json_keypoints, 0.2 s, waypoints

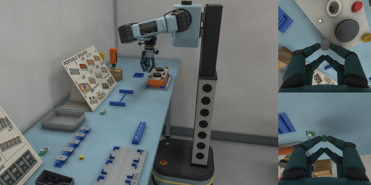R 323 -324 102, -14 3 -99, -18 -98 -1, 10, tips 18 -14 131, 19 13 130, -19 5 131, -19 -7 131. L 287 17 108, 8 10 -99, -79 61 -1, 19, tips 19 18 130, 19 -17 131, -19 -4 131, -19 7 131. Base. Camera -22 1562 597, 21 -90 -39, -97 -22 -1
{"right": {"points": [339.0, -328.4, 220.9, 325.4, -309.7, 102.2, 320.0, -339.2, 101.9], "thumb": [18.4, -13.6, 130.5], "index": [18.6, 12.6, 130.2], "middle": [-18.6, 4.5, 130.9], "ring": [-18.6, -7.1, 130.6]}, "left": {"points": [276.6, 5.7, 226.8, 271.2, 29.4, 107.6, 302.0, 5.4, 107.9], "thumb": [18.7, 18.0, 130.3], "index": [18.6, -17.2, 130.9], "middle": [-18.6, -4.3, 131.3], "ring": [-18.6, 7.0, 131.1]}, "base": [0.0, 0.0, 0.000]}

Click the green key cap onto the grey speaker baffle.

{"right": {"points": [338.0, -334.7, 221.9, 323.3, -320.9, 103.2, 318.5, -340.4, 103.2], "thumb": [18.4, -8.9, 129.0], "index": [18.6, 6.3, 127.6], "middle": [-18.6, -5.2, 126.5], "ring": [-18.6, 2.4, 126.3]}, "left": {"points": [264.8, -35.0, 229.7, 268.7, -14.9, 110.8, 285.3, -32.7, 110.9], "thumb": [18.7, 12.8, 128.6], "index": [18.6, -8.4, 127.4], "middle": [-18.6, 7.1, 126.4], "ring": [-18.6, -4.1, 126.2]}, "base": [-0.1, 0.0, 0.000]}
